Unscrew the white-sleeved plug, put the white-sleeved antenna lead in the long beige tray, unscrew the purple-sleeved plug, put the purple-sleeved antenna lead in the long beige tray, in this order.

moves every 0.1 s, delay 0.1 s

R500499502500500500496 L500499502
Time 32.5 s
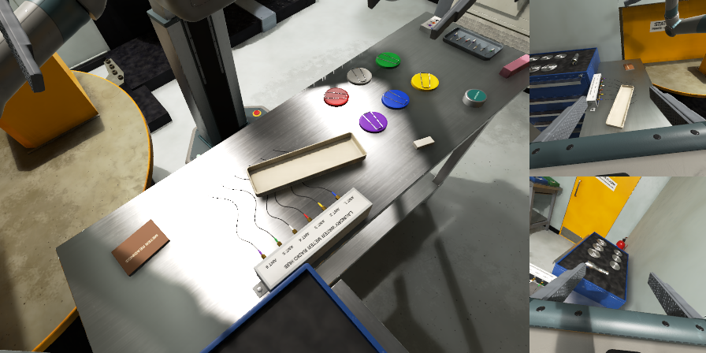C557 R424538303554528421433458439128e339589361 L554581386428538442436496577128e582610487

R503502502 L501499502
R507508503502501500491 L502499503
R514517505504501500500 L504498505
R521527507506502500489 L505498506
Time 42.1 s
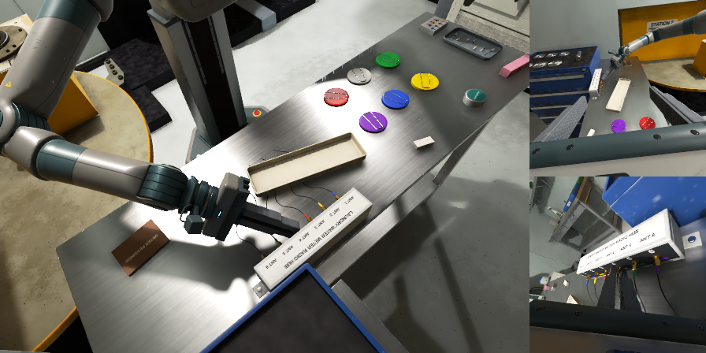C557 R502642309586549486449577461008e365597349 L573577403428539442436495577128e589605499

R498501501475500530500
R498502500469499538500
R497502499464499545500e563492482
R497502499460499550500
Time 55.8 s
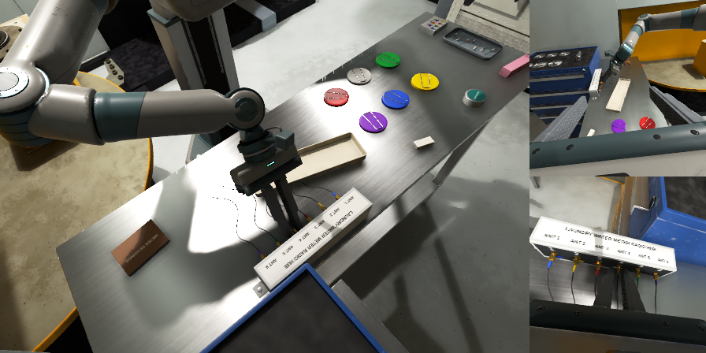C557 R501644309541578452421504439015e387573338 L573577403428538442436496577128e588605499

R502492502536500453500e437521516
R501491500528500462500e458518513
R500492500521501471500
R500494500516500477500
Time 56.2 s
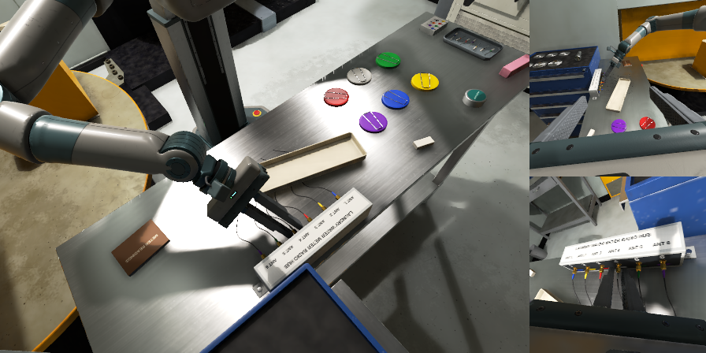C557 R502643310575562478436560451015e370579343 L573577403428539442436495577128e588605499

R500496500513501482500e492509504
R500497499509501487485e494512504
R500498500506501492500
hold
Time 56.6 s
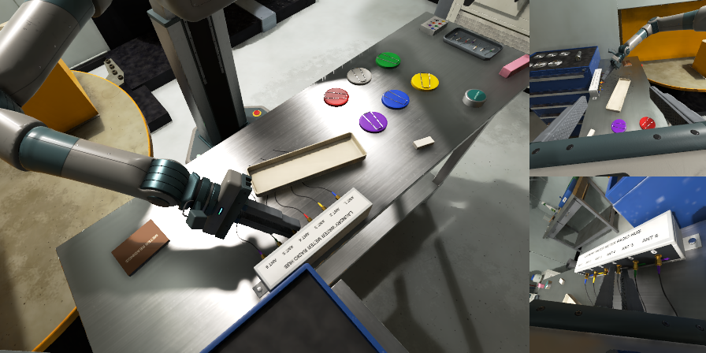C557 R502643310586550486449577461008e367582344 L573577403428539442436495577128e588605499

R500498500498500501500
R499499500494500506500e506488496
R499499501489500512500
R499500500484500519500
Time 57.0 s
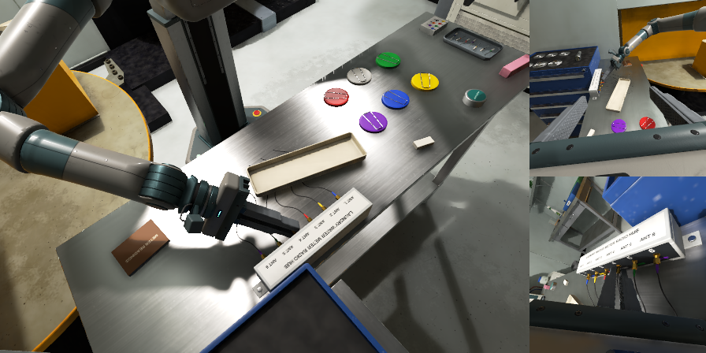C557 R502643310585551485448575460008e368580344 L573577403428539442436495577128e588605499

R499500500480500524500
R498501500474500531500
R498501499469500538500
R497501498464500545500e569486484
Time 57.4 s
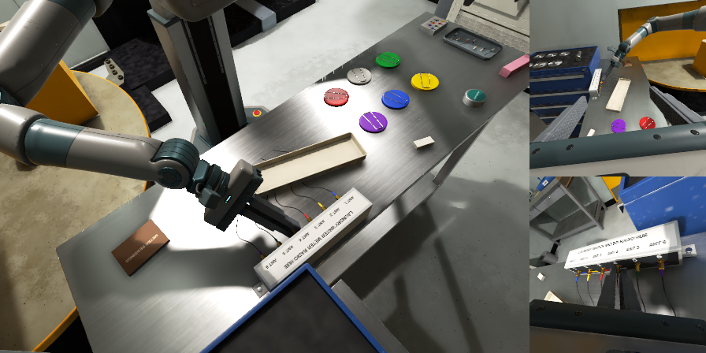C557 R502643309568567472430548447008e375578341 L573577403428539442436495577128e588605499

R497501498460499550500
R497500497457499553500
R496499498457499555500e612487498
R496497498458499553500e612492507
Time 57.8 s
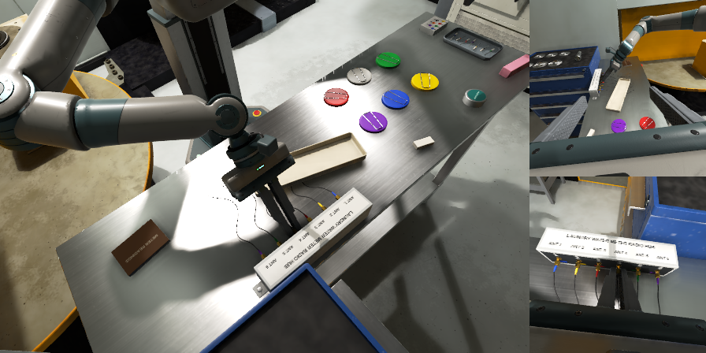C557 R501643309534576445421492440008e395575337 L573577403428538442436496577128e588606499

R496497499464499546500e599493513
R497497500472499537500e582491516
R497497501483499524500
R498497501491499513500
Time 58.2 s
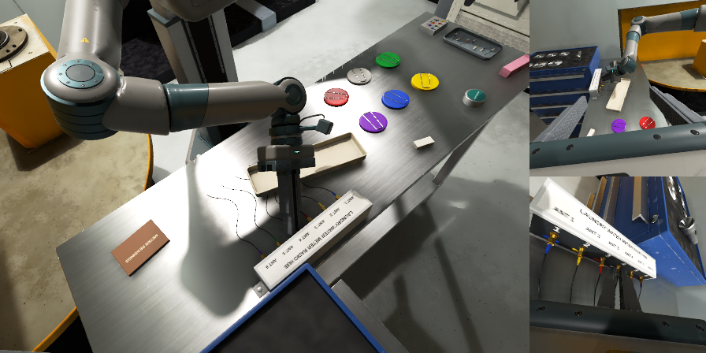C557 R500643308496554416443429457008e430571340 L573577403428538442436495577128e588605499

R498498501
hold
hold
hold
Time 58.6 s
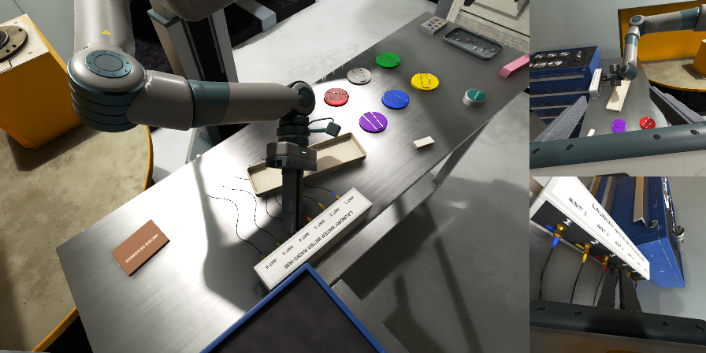C557 R500642308493549413449423460008e433570341 L573577403428538442436495577128e588605499

R499498501502500498510
R500498500505500494507
R500499500513500484500e471494492
R501500501521500473500
R501501501531501461500
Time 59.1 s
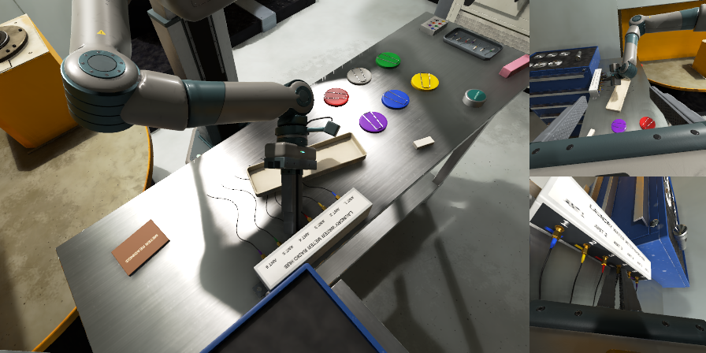C557 R500643308498556417443431455008e425569339 L573577403428538442436495577128e588605499

R502501502538501452500
R502500502542500447500e390513497
R502498503544500445500
R503495504543500445500
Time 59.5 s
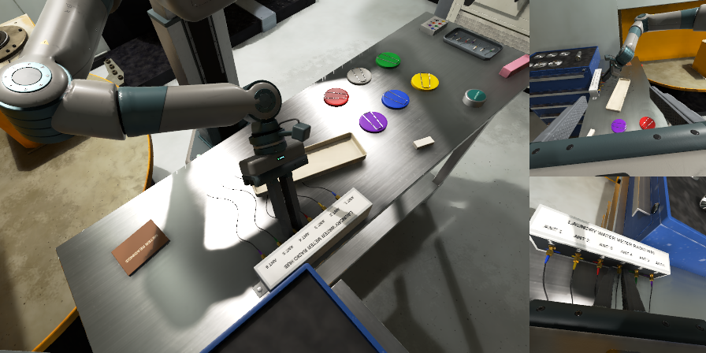C557 R501644308524575439423477441015e403571337 L573577403428538442436495577128e588605499

R502493504541500447500e416520516
R502492502536500452500e437521516
R500491500528500462500e457517513
R500492499521500471500
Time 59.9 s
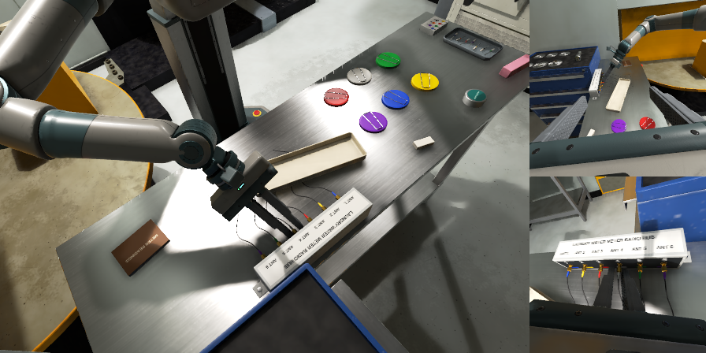C557 R502644310570567474432551448015e372578342 L573577403428539442436496577128e588605499

R500494499517501477500
R500496499513501482500e492509504
R500497499509501487485e494512504
R499498499505501492500
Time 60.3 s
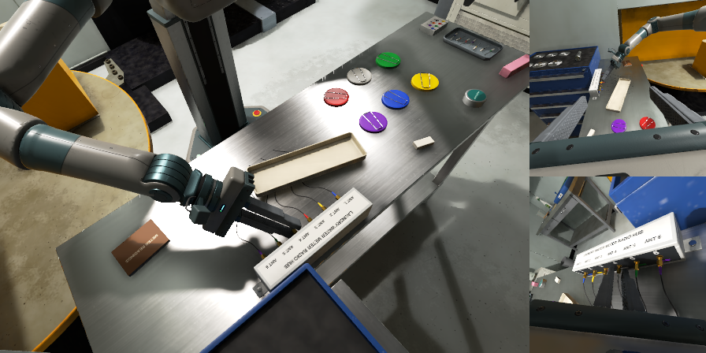C557 R502642310584552485447575459015e368580344 L573577403428539442436495577128e588605499

hold
R499498500498500501500
R499499501494500507500
R499499501489500513500
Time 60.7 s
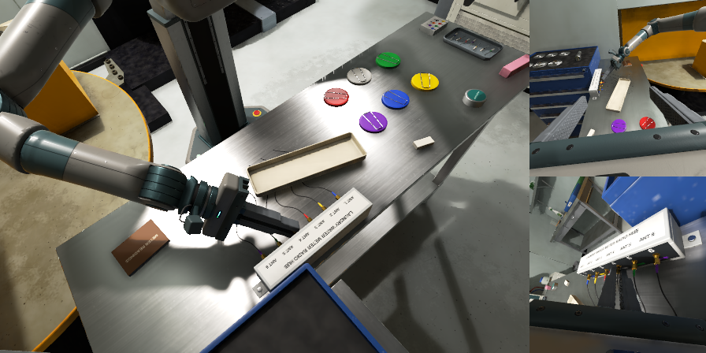C557 R502642309587548486451578462007e367582345 L573577403428539442436495577128e588605499

R499500501484500520500
R499500500480500525500
R498501500474500532500
R498501499468500539500e550489486
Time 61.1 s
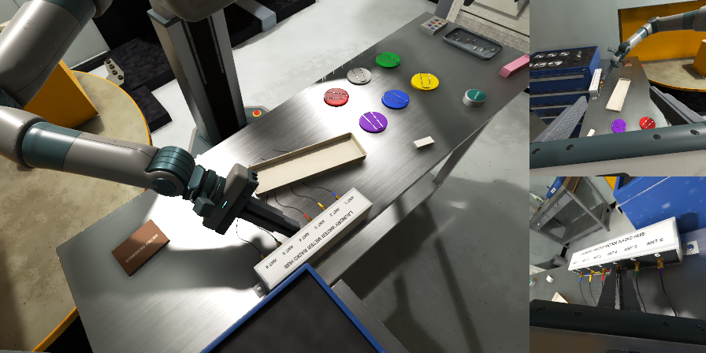C557 R502643309576561478437561452007e370580343 L573577403428539442436495577128e588605499

R497501499463499545500
R497501498460499550500e590482485
R496500498458499553500
R496499498457499555500
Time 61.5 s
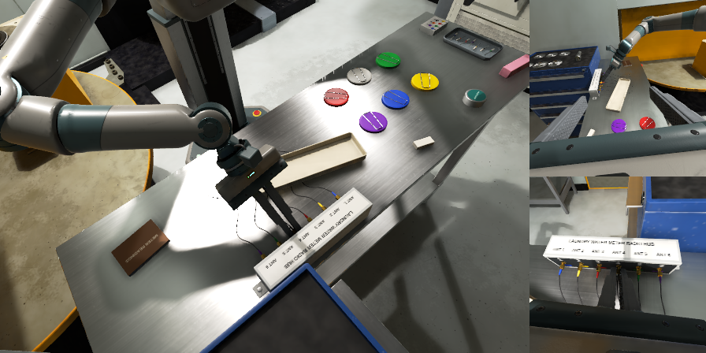C557 R501643309544576453421508440007e388576338 L573577403428539442436496577128e588605499

R496498499459499553500e612492508
R496497500465499545500e599493514
R496497501473499535500e580489516
R497497501483499522500e551490512
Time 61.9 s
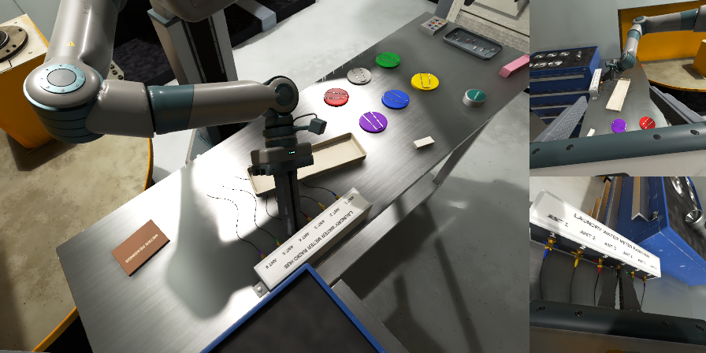C557 R500643308503561421435441451007e421572338 L573577403428538442436495577128e588605499

hold
hold
hold
hold
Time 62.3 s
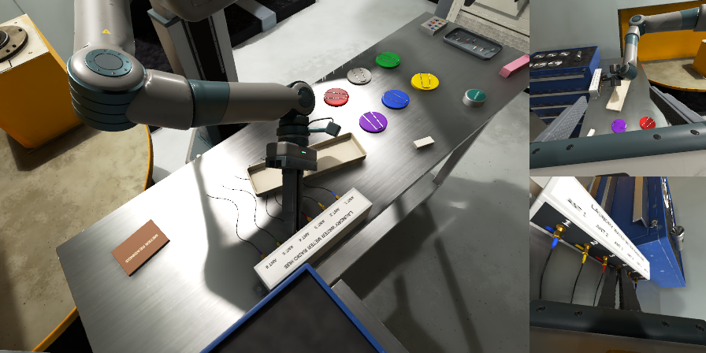C557 R500642308493549413448424461007e433570341 L573577403428538442436495577128e588605499

R498498502500500501500
R498498501501500500510
R499498501502500498508
R500500500506500493500
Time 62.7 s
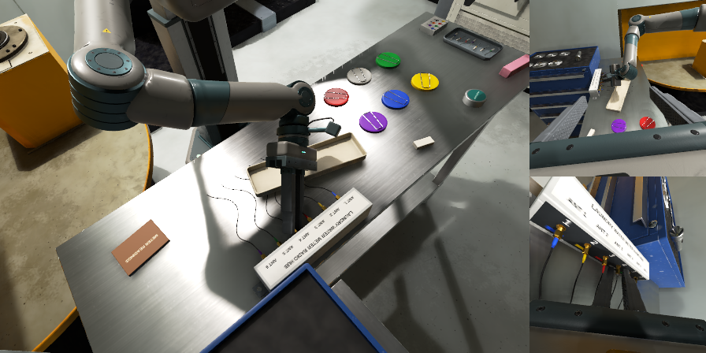C557 R500642308493550413449424460017e433570341 L573577403428538442436495577128e588605499

R501502500514500483500
R501503500524500471500
R500502501533500459500
R501501503540500451500e393505490
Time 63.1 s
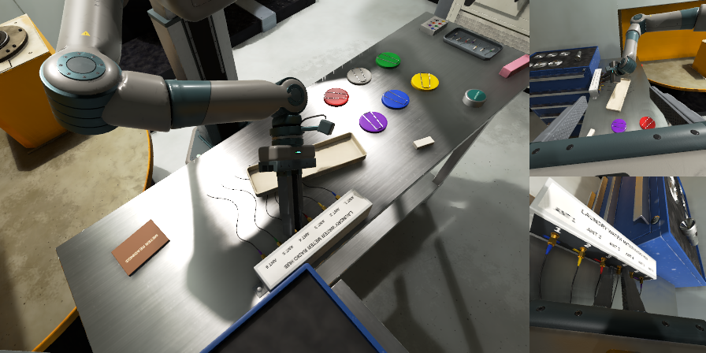C557 R501643308507566425432448448015e418570338 L573577403428538442436495577128e588605499

R502499504543500446500
R503496504544500445500
R503495504543500446500e403519513
R502493503541499448500
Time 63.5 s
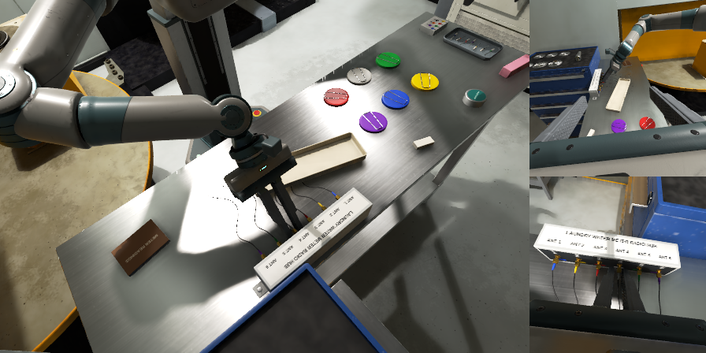C557 R501645309548577458422517440015e386574338 L573577403428538442436495577128e588606499

R501491502535500454500e441521516
R500491500527500463500e460518513
R500492499520501472500
R500495499515501478500
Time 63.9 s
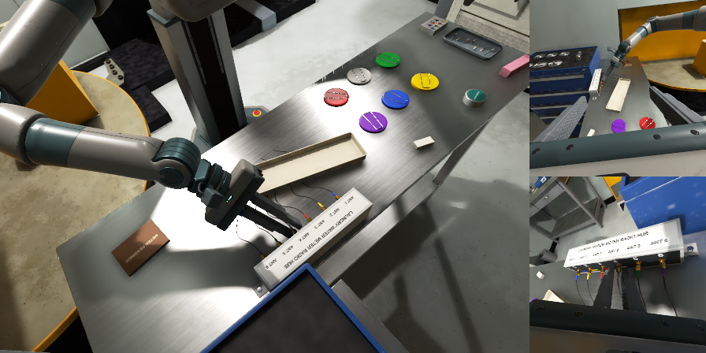C557 R502643310576561479437562452015e372578342 L573577403428539442436496577128e588605499

R500496499512501483500e492510504
R500497499508501488485e496511503
hold
R500498501
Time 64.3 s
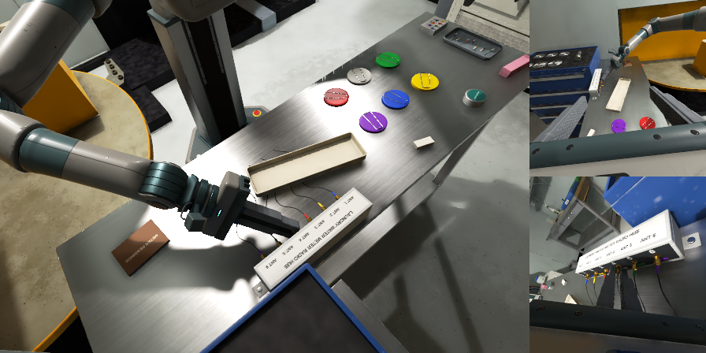C557 R502642309586549486449577461008e367581344 L573577403428539442436495577128e588605499

R500499501497500503500
R499499501494500508500
R499500502488500515500
R499500501483500521500
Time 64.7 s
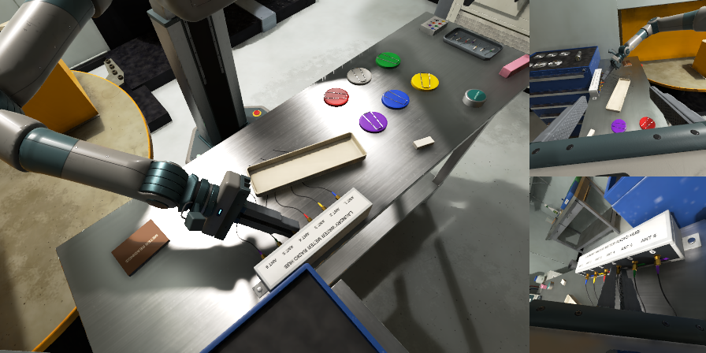C557 R502642309583553484445572458008e368580344 L573577403428539442436495577128e588605499

R499501501478500526500
R498501500473500533500
R498501500468499540500e553490486
R497501499463499546500e574484484
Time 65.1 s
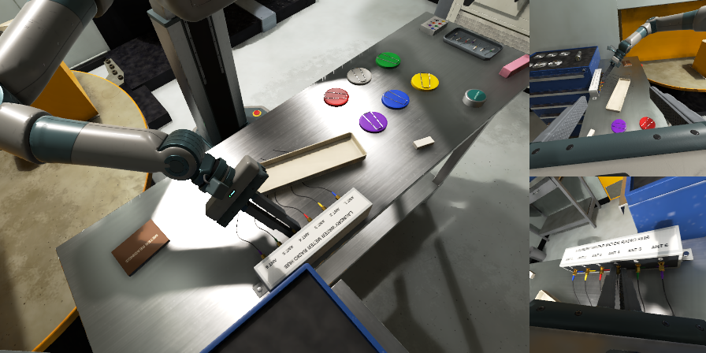C557 R502643309566569470429544446008e373579342 L573577403428539442436495577128e588605499

R497501498459499551500
R496499498457499554500
R496498498457499555500e614490501
R496497499460499551500e608494509
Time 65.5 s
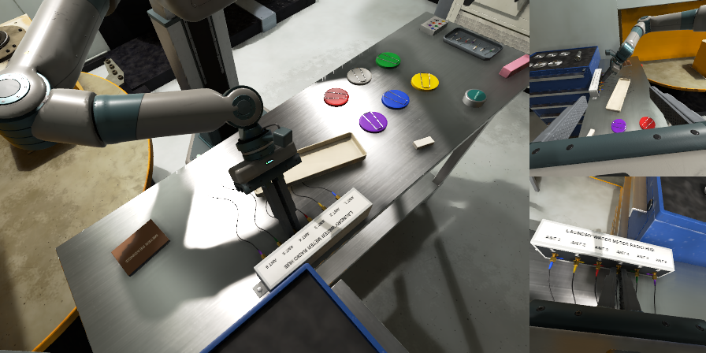C557 R501643308519572434424468443007e406574337 L573577403428538442436495577128e588605499

R496497500466499544500e594492514
R497497501475499533500e574488515
R497497501485499520500
hold
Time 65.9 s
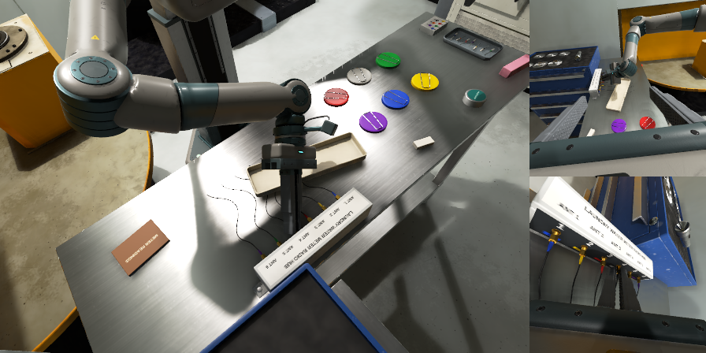C557 R500643308494551414446426460007e431571340 L573577403428538442436495577128e588605499

hold
hold
hold
hold
R499498501502500499510
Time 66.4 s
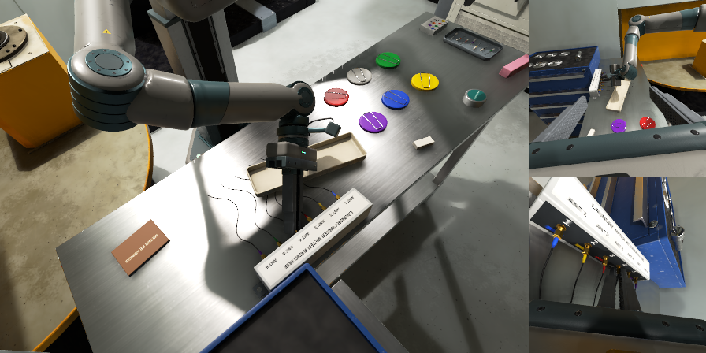C557 R500642308493549413449424461007e433570341 L573577403428538442436495577128e588605499

R500498501505500495508
R500500501513500485500
R501502501522500474500
R500503501531500461500
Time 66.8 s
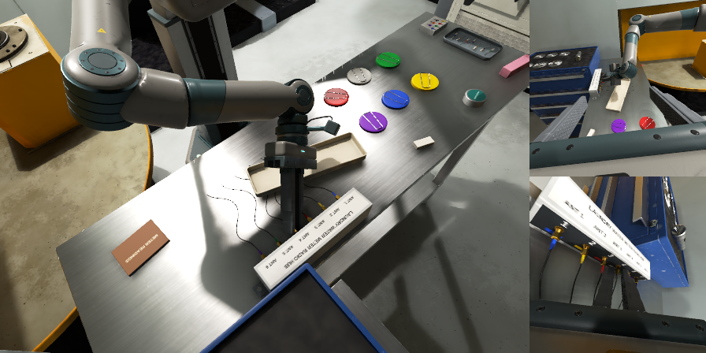C557 R500642308496553416445428457015e430569340 L573577403428538442436496577128e588605499

R501502502538500452500e396505489
R501500503542500447500
R502497503543500446500
R503495504542499447500e402519512
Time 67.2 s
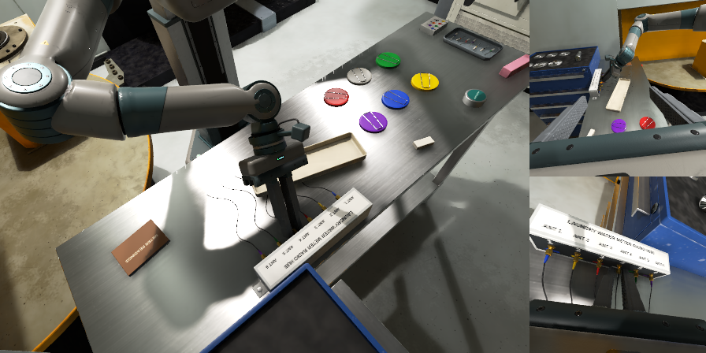C557 R501644308524575438423477441015e403571337 L573577403428538442436495577128e588606499

R503494503541499448500e419517515
R502492502537500452500e436519516
R501492501529500461500e455520514
R500492500522501470500
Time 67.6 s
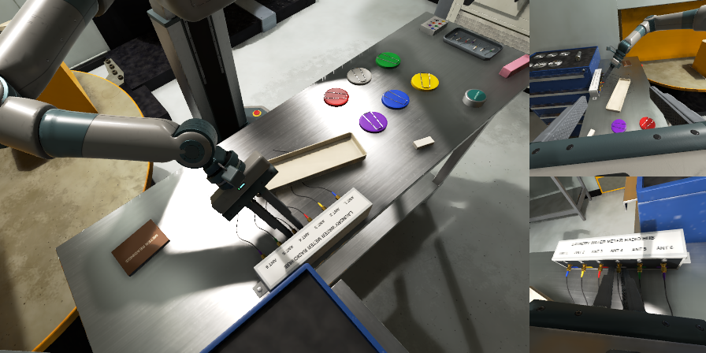C557 R502644310565570471429544445015e376576341 L573577403428539442436496577128e588605499

R500494499517501477500
R500495499513501482500e490510505
R500497499509501486485
hold
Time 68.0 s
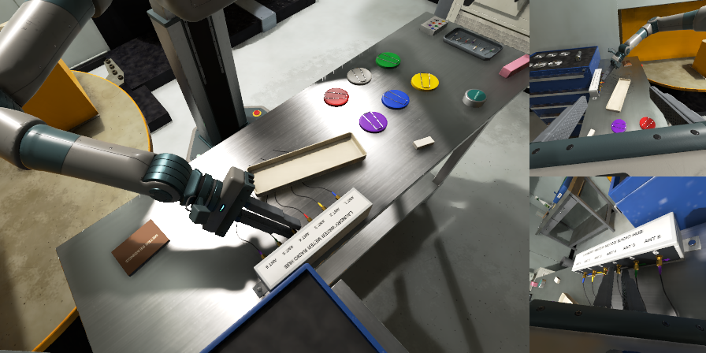C557 R502643310583553484445573458015e368580344 L573577403428539442436495577128e588605499

hold
R500499501499500501500
R499499501495500507500
R499500502490500513500
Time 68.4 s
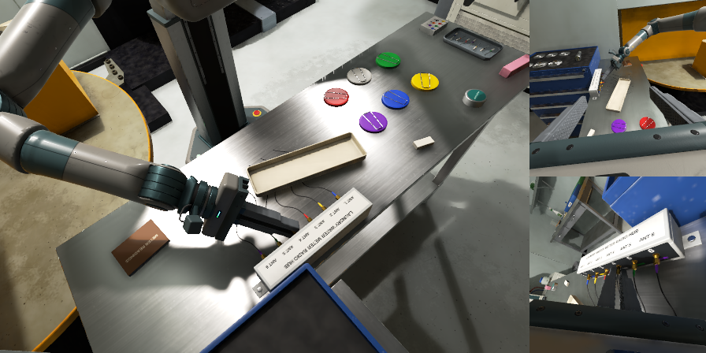C557 R502642309587548486451578462008e367582345 L573577403428539442436495577128e588605499

R499500501484500519500
R499500501480500524500
R498501500475500531500
R498501500469499538500e549489486
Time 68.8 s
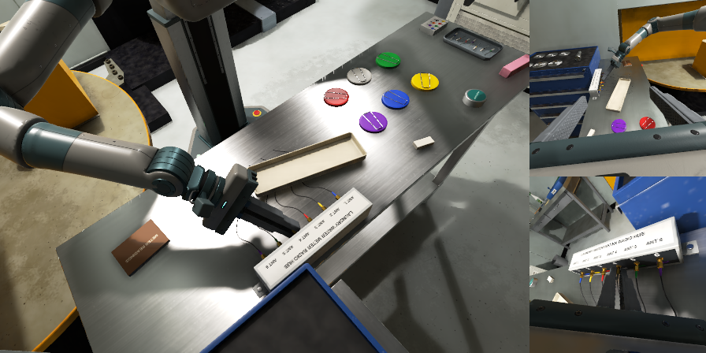C557 R502643309574563476435558451008e372579342 L573577403428539442436495577128e588605499

R497501499464499545500
R497501499460499550500e588484485
R496500498458499553500
R496499498457499554500e612488498
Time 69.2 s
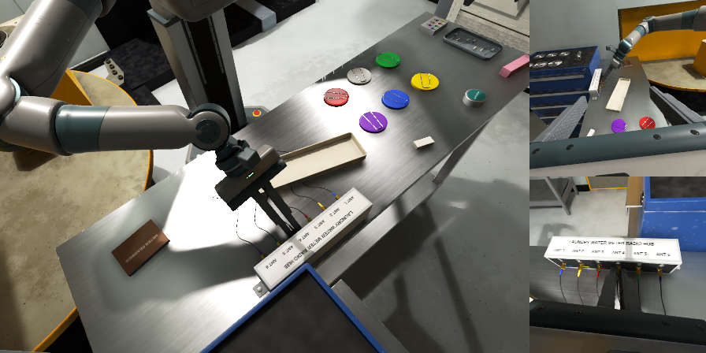C557 R501643309540576449420501440008e395575337 L573577403428539442436495577128e588605499

R496498499459499553500e612494507
R496498500464499546500e600494513
R496497501472499537500e581490515
R496497501482499524500e554488512
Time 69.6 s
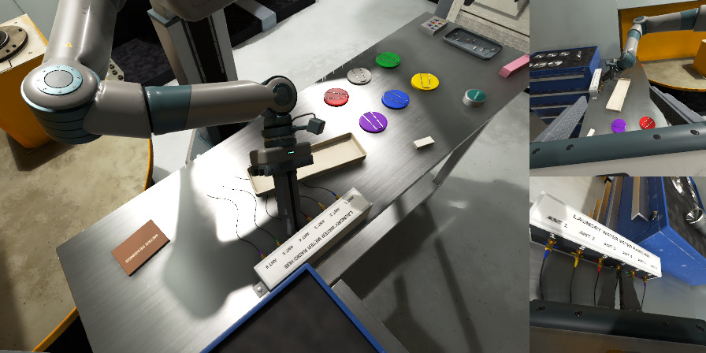C557 R500643308501559419437437453008e426572339 L573577403428538442436495577128e588605499

Re531492508
R497498501
hold
hold
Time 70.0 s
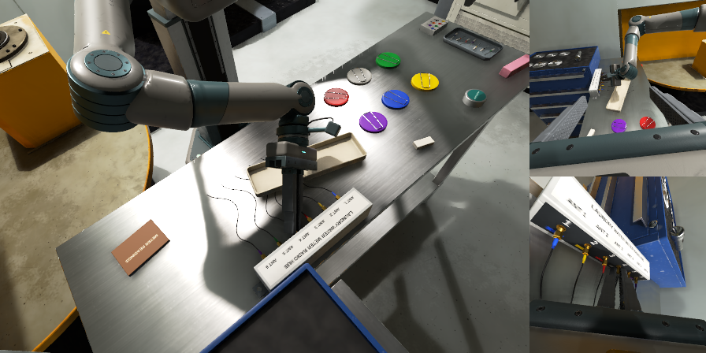C557 R500642308494549413448424460008e433570341 L573577403428538442436495577128e588605499

hold
R498498501502500499510
R499499500505500495507
R500501501513500485500
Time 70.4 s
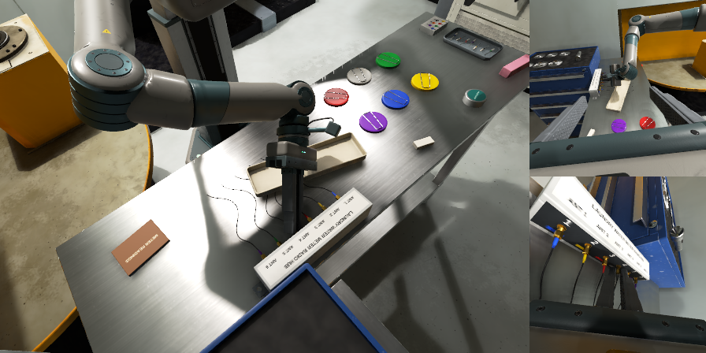C557 R500642308494550414448424460018e432570340 L573577403428538442436496577128e588605499

R501503501522500474500
R500503501532500461500
R501502502539500452500e398507490
R502499503542500447500
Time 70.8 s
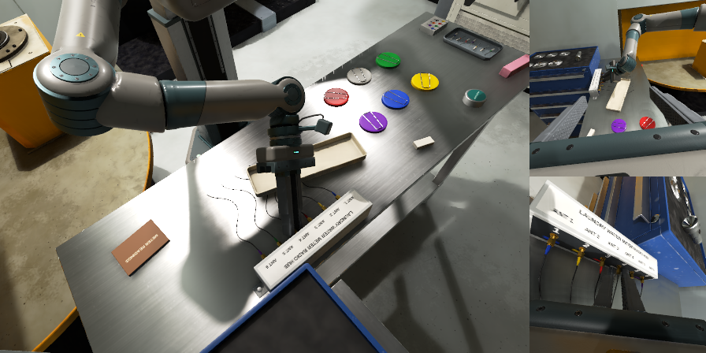C557 R500644308510568427431452446015e411570337 L573577403428538442436495577128e588605499

R503496503542500446500
R503495504541500447500e404517511
R503494503540500448500e418518515
R502493503537500452500e435520516
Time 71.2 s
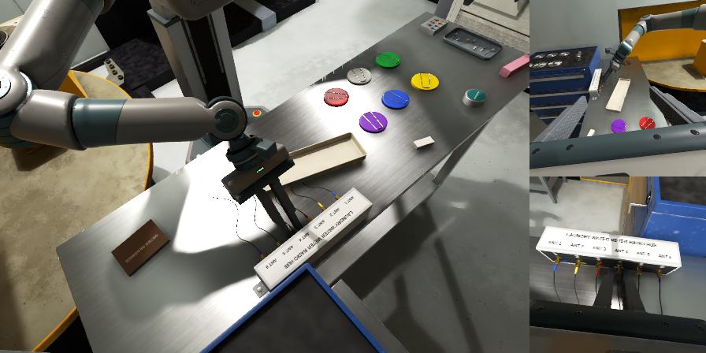C557 R501644309551576459422520441015e381575339 L573577403428539442436496577128e588605499

R501492501530500461500e455520514
R500492500522500470500
R500493499517500476500
R500495499513500482500e492509504
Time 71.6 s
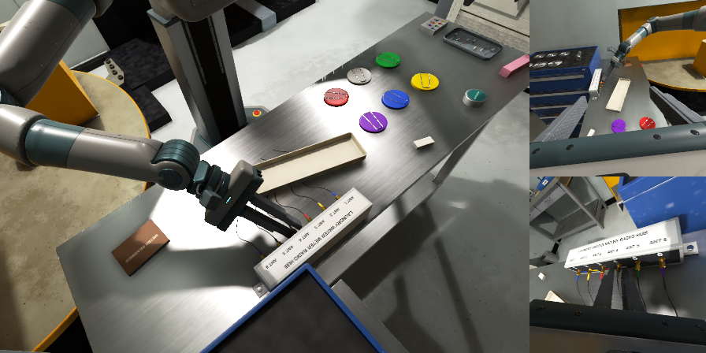C557 R502643310579559481440566454015e369580343 L573577403428539442436495577128e588605499

R500497499509501486485e494512504
R500497499
hold
R499498501499500501500
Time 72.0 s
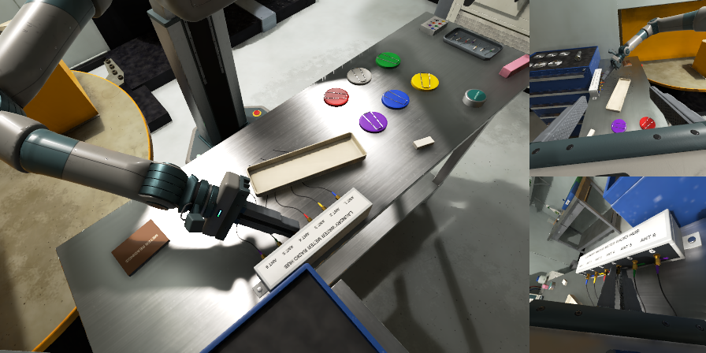C557 R502642309587548486450578462008e367582345 L573577403428539442436495577128e588605499

R499499501495500507500
R499500502490500514500
R499500501484500520500
R499501501479500525500
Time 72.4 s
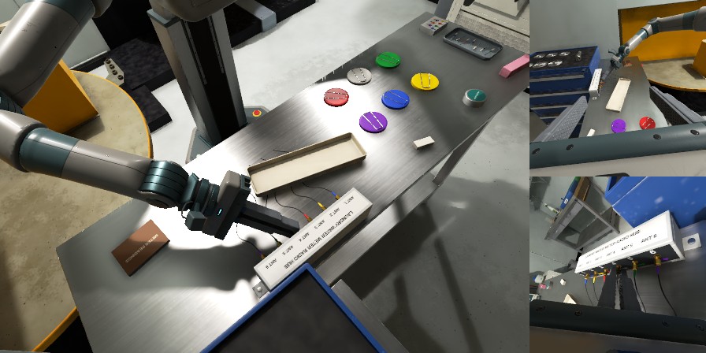C557 R502642309582554483444571457007e369580344 L573577403428539442436495577128e588605499

R498501501474500532500
R498502500468499539500
R497502499463499545500e569485484
R497501499460499550500
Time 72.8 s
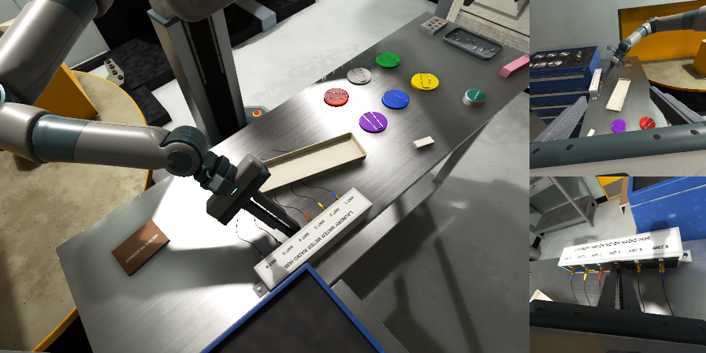C557 R501643309559572464425533443007e381578340 L573577403428539442436496577128e588605499

R496500498458499553500
R496499498457499555500e614489499
R496498499459499553500e609494507
R496498500465499546500e598492513
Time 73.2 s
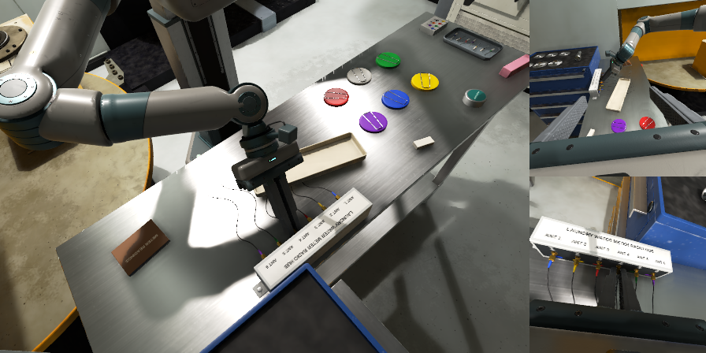C557 R501643308522573435423472442007e404574337 L573577403428538442436495577128e588605499

R496498501473499536500e578490515
R496498501484499523500e552490512
hold
hold
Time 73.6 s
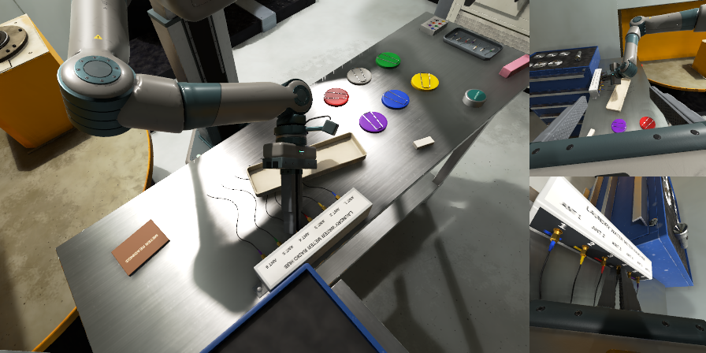C557 R500642308494550414447425460007e432571340 L573577403428538442436495577128e588605499

R497499501499500502500
hold
hold
R498499501502500498510
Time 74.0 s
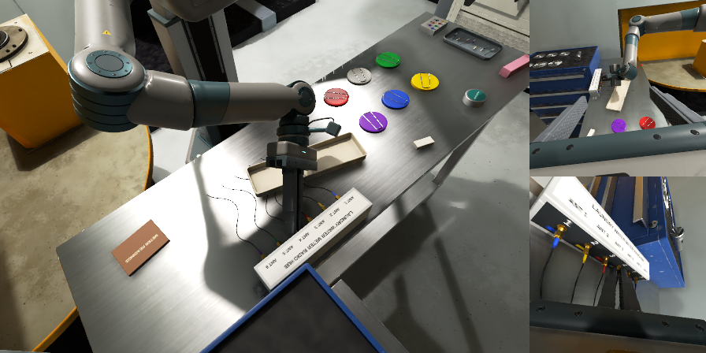C557 R500642308493549413449424461007e433570341 L573577403428538442436495577128e588605499

R499499500505500495508
R499500501513500485500
R500502501522500474500
R501503501532500461500
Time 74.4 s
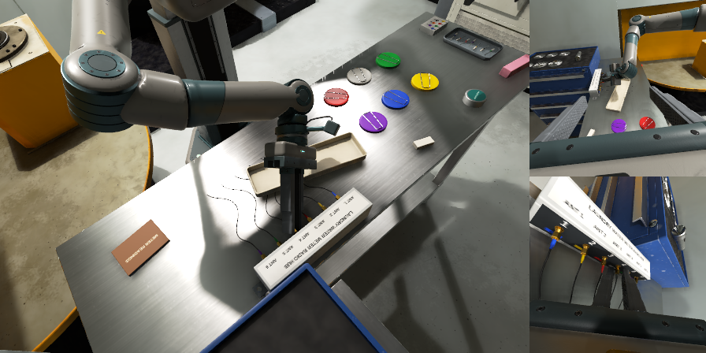C557 R500642308497555417443431456017e425570339 L573577403428538442436496577128e588605499

R501502502539500452500e399506490
R502499503542500447500
R503496504543500446500e392514505
R503495504542499447500e402518512
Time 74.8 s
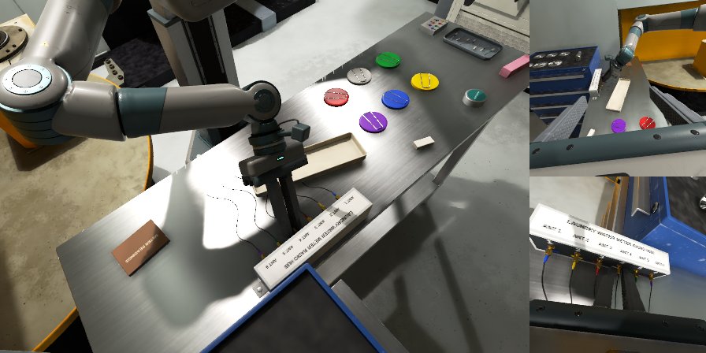C557 R501644309530577443421486440015e394573337 L573577403428538442436496577128e588605499

R503494504540499448500e419517515
R502492502536500452500e434521517
R501492501529500461500e455519514
R500492500522500470500
